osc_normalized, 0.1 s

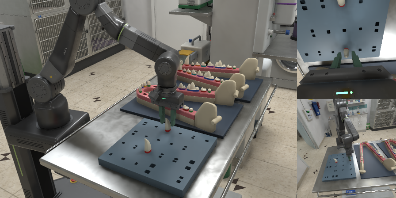R 610 -4 929, -1 0 -100, -99 16 1, 33. Base. Camera 907 -880 1494, -35 82 -45, 93 37 -5

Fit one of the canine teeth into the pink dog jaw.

[-0.003, 0.000, -0.041, 0.000, -0.006, -0.004, 0.41, 0.000, 0.000, 0.000]
